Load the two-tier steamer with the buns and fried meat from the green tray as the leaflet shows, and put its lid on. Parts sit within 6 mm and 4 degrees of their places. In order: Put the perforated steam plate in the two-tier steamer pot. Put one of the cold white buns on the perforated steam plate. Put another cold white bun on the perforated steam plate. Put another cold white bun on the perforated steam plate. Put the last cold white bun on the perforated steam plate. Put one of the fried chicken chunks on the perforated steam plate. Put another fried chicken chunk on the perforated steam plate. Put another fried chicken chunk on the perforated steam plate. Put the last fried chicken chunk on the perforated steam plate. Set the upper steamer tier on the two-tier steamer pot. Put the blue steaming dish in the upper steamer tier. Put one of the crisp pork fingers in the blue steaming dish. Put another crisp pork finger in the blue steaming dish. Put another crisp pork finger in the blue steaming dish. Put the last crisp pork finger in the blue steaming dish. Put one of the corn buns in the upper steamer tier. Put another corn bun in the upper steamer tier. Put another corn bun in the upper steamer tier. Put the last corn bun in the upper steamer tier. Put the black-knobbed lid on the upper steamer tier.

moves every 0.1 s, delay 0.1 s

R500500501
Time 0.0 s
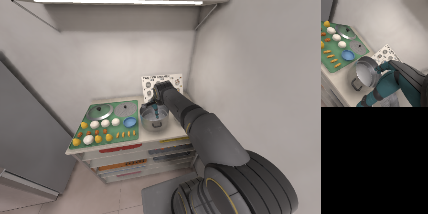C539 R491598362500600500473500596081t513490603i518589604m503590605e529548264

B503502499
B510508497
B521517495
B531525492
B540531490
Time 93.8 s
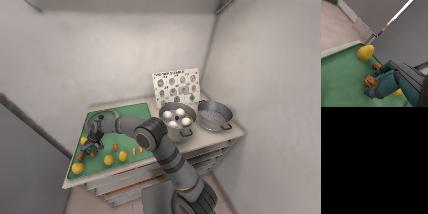C540 R400650324500600500404500473017t513519605i513560606m506537562e491574302

Rt501505499i501493498m500500499
Ri501493498m500500497
Rt501507499
Rm500500497
Rm500500497
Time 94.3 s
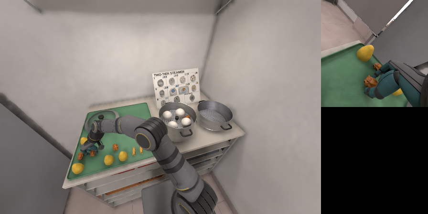C540 R400651324500600500404500473015t513519605i513557605m506537559e491574302

hold
hold
R502490501500501500500m500500498
R505479502500502500500
R515469507500506500500
R527467512500511500500
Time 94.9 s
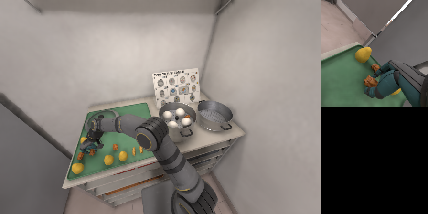C540 R402645324500600500403500476015t513520605i513557605m506537556e493571301

R541470517500516500500
R549475520500520500500
R554479523500522500500
R555480524499523499500
R555481524499522499500
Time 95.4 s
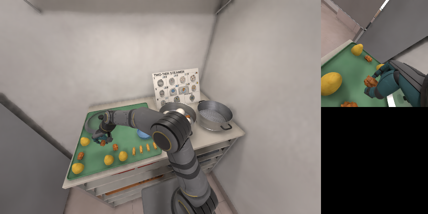C540 R423634333499600500400499506015t513520605i513557605m506537556e508558292

R555481523500522499500
R555481523500522500500
R555480524500523500500
R555481524500523499500
R555481524500523499500
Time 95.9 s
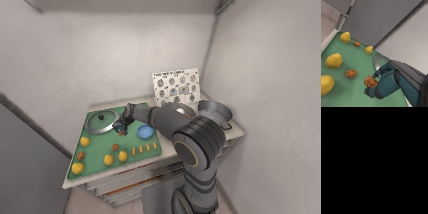C540 R447625344499600500408499540015t513520605i513557605m506537556e520552279

R555481524500522499500
R555480524499523500500
R554481523499522500500
R555481523500523499500
R555481524500522499500
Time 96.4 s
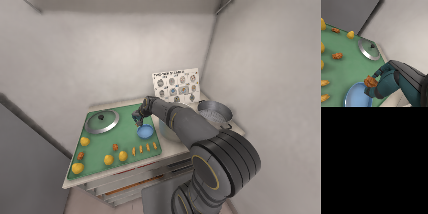C540 R469617353499600500425499566015t513520605i513557605m506537556e525550271

R554481524500523499500
R554481524500523500500
R554482523500523499500
R554487523500522499500
R550496522500521499500
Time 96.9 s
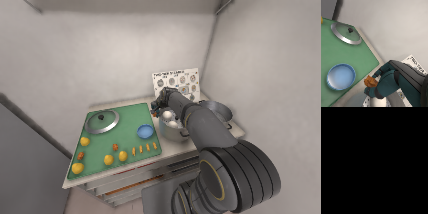C540 R493609363500600500453500588015t513520605i513557605m506537556e528550266

R536518517500516500500
R520538510500510500500
R506547504
R500543501500502499500
R498532499
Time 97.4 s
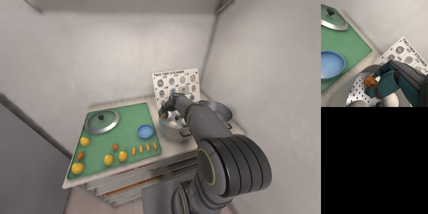C540 R505622368500600500471500596015t513520605i513557605m506537556e527550271

R498522499
R499512500
hold
hold
R500499500
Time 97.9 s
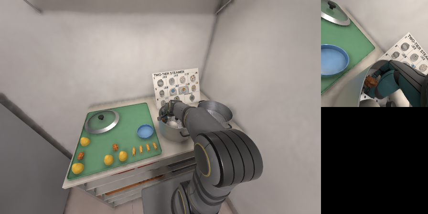C540 R505628368500600500471500596015t513520605i513557605m506537556e527550273

hold
R500501500
R500507500
R499513499
R499516499
R499515500t500505499i501496499
Rt500502500i500499500
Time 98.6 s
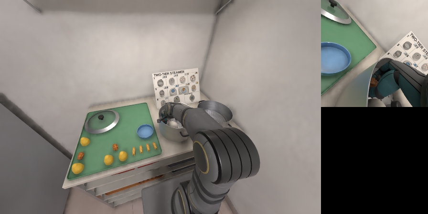C540 R504633367500600500471500596015t513520605i513557605m506537556e527550274

Rt500499500i500501500
Rt500498500i500501500
R501500500t500498500i500502500
Rt500497500i500502500
Ri500502500
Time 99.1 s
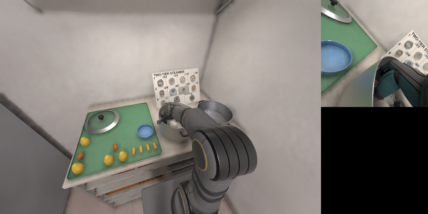C540 R504634367500600500471500596018t513517605i513560606m506537556e526551275

Rt500499500i500502500m500500501
Rm500500504
Rm500500505
Rm500500505
hold
hold
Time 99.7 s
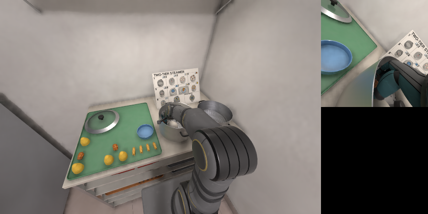C540 R504634367500600500471500596021t512516605i513562606m506537560e526551275

hold
R500500501
R499501501500499500500
hold
Rm499500501
hold
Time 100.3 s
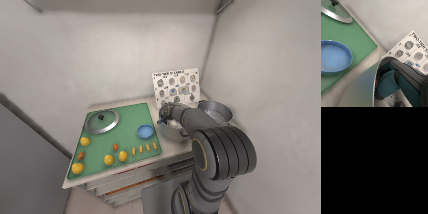C540 R504634368500600500470500595021t512516605i513562606m505537562e526551276

hold
R501490500
R500478500
R500461500
R498452498500498501500t500498500i499502500
R491451492500492501500t500495500i500505500
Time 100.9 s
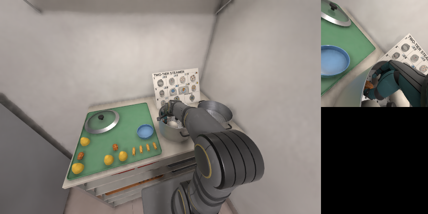C540 R504626367500600500470500595021t512516605i513562606m505537563e527550272

R483460484500486500500
R476476478500480500500
R473491476500478500500
R472501477499477500500
R471506479499477500500
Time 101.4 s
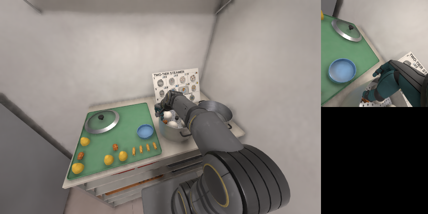C540 R494613358500600501444500583028t512511605i513567606m505537563e529550264

R470508480499476500500
R470509481500476501500
R470508481500476501500
R470508481500477501500
R469508481499477500500
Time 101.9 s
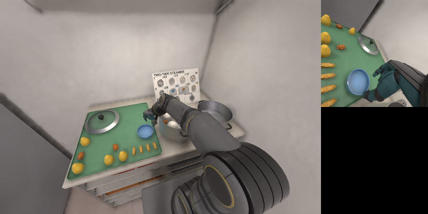C540 R480616349500600500418500557028t512511605i513567606m505537563e529550265

R469509482499477500500
R468509484499477500500
R468509485500477501500
R467509487500476501500
R467509488500476501500
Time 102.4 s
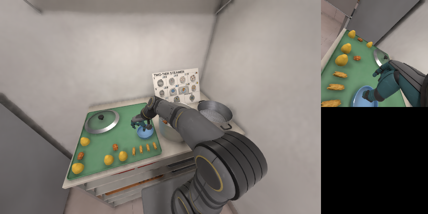C540 R467620342500600500404500528028t512511605i513567606m505537563e527550270

R466510489499476500500
R466510490500477500500
R465510491500477500500
R465510492500477501500
R464510493499477501500
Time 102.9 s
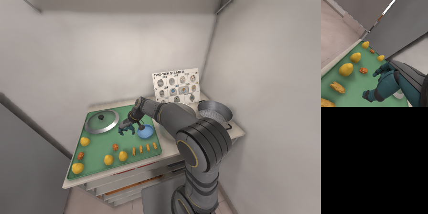C540 R451625337501600500400501491028t512511605i513567606m505537563e519552280

R464509494500477501500
R464509496500478500500
R466509496500478500500
R470510497500481500500
R475511498500484501500
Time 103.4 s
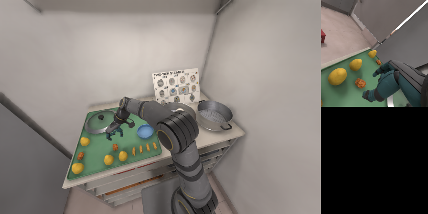C540 R434630335501600499411500455028t512511605i513567606m505537563e506560295

R484512499500490501500
R492513499500495501500
R499509500
R501504500
R501501501
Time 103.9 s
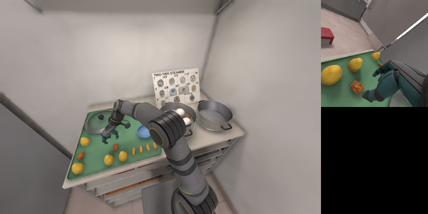C540 R429634334500600499415500447028t512511605i513567606m505537563e503563299

hold
hold
R500506500500499500500
R500514500
R500523501
R501528501500499500500
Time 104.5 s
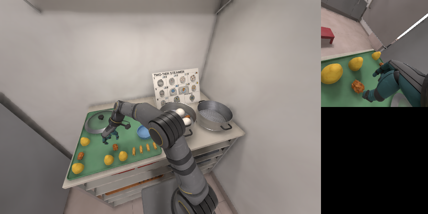C540 R429637334500600500416500446028t512511605i513567606m505537563e502565300

R501529501e492507506
R500527500
R500521500
R501514500
R501507500
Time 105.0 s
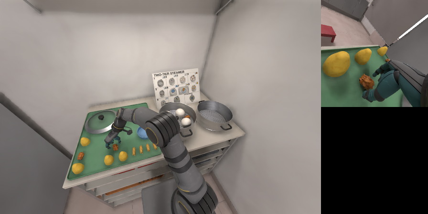C540 R429650334500600499416500445028t512511605i513567606m505537563e499568303

hold
hold
Rt500504500i499497500
Rt500506500i499495500
Rt500507500i500495500
Rt500505500i500494500
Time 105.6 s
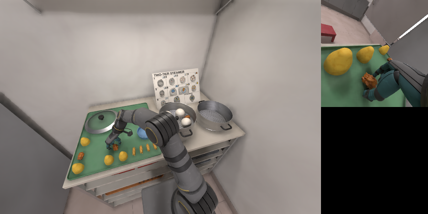C540 R429651334500600500416500445024t512514605i512565606m505537563e499568303

Rt500505500i500494500
Rt500505500i500494500
Rt500505500i500493500
Rt500502499i500496499
Rt501506498i501493498m501500498
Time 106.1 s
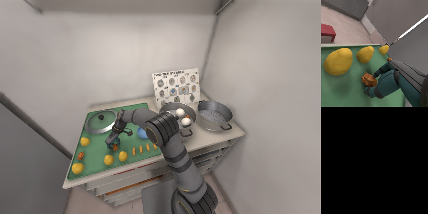C540 R429651334500600500416500445015t513520605i513559606m505537563e499568303

Rm501500497
Rt501507499i501493499
Rt500507499m500500497
hold
hold
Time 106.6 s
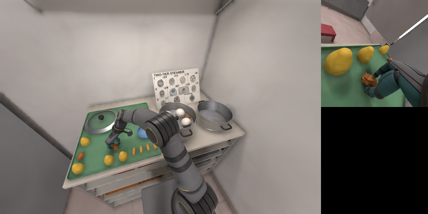C540 R429651334500600500416500445014t513521604i513557606m506537559e499568303

Rm500500497
hold
hold
hold
hold
R501499500
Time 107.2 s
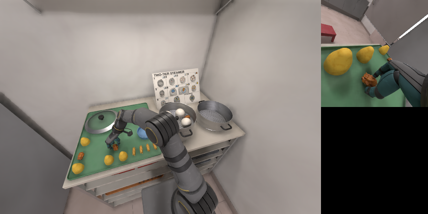C540 R429651334500600500416500445014t513521604i513557606m506537556e499568303

hold
hold
R502489501
R503480502500502500500
R508473506500508500500
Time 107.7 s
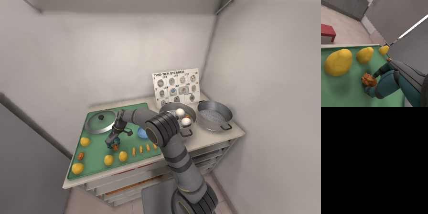C540 R430648334500600500416500446014t513521604i513557606m506537556e500567302

R514475510500514500500
R519479514500519500500
R522484516500522500500
R522487517500523500500
R523488517500523500500
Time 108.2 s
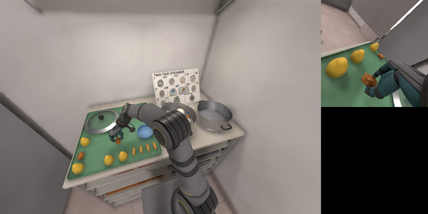C540 R436639339500600500405500468014t513521604i513557606m506537556e505561297

R523488517500523500500
R522487516500523500500
R522487516500523500500
R523488516500523500500
R523488515500523500500
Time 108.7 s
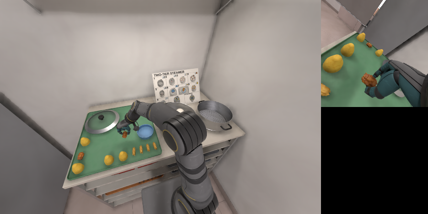C540 R447634347500600500400500507014t513521604i513557606m506537556e513555289

R523488515500523500500
R522487513500523499500
R523488512500523499500
R523488511500523500500
R523488510501523500500
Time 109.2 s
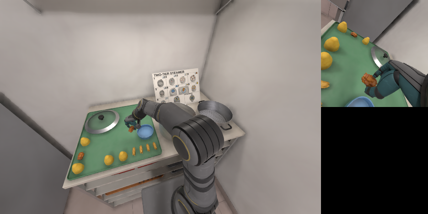C540 R456629353500600500408500539014t513521604i513557606m506537556e518553283

R524488510500523500500
R524488509500523499500
R524488509500523500500
R523488509500523500500
R523487509500523500500
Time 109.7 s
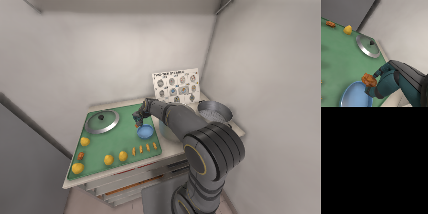C540 R468623357500600500430500571014t512521604i513557606m506537556e524551275

R523488508500523499500
R524488508500523499500
R524488507500523500500
R524488507500524500500
R524488505500524500500
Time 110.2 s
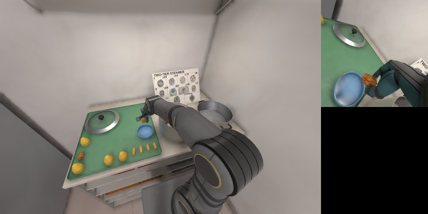C540 R477618360500600500456500590014t512521604i513557606m506537556e526550272

R524488504500523500500
R525488503500523500500
R525490502500523500500
R525491501500524499500t501506499
R525493499500523499500
